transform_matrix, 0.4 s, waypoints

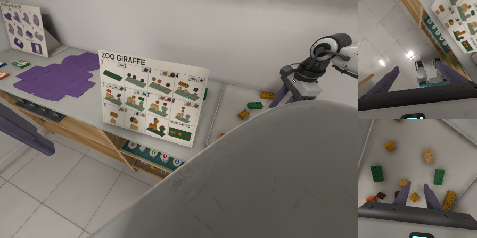R 187 -602 74, 1 0 -100, 79 -62 1, 45. L 346 138 295, 0 0 -100, 0 -100 0, 128. Base. Head -37 52. Camera 130 -46 499, 49 -37 -78, -60 -80 0
right matrix: 0.616 0.788 0.007 0.187 0.788 -0.616 -0.003 -0.602 0.001 0.007 -1.000 0.074; gripper: 0.045
left matrix: 1.000 0.000 -0.002 0.346 0.000 -1.000 -0.001 0.138 -0.002 0.001 -1.000 0.295; gripper: 0.128
base: 0.000 0.000 0.000
head: -0.648 0.902

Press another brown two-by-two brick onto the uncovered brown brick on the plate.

right matrix: 0.571 0.821 -0.004 0.088 0.821 -0.571 -0.001 -0.618 -0.003 -0.003 -1.000 0.057
left matrix: 1.000 0.000 -0.001 0.346 0.000 -1.000 -0.001 0.138 -0.001 0.001 -1.000 0.295
head: -0.647 0.901
